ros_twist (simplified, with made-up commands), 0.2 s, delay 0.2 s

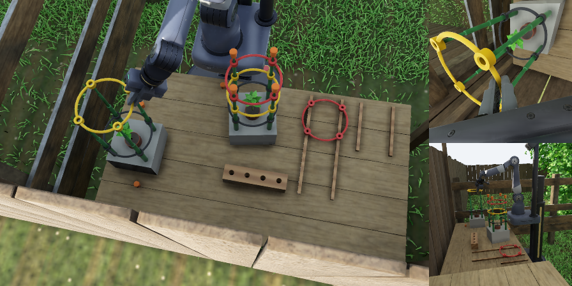R 479 -174 1091, 30 -56 -77, -20 76 -62, 7. Base. Camera 898 245 2087, -31 -14 -94, -20 98 -8

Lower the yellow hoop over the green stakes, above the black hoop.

twist: {linear: {x: 0.002, y: 0.001, z: -0.121}, angular: {x: 0.00, y: 0.00, z: 0.00}}
gripper: {position: 0.000}
cmd_vel: {linear: {x: 0.000, y: 0.000}, angular: {z: 0.00}}
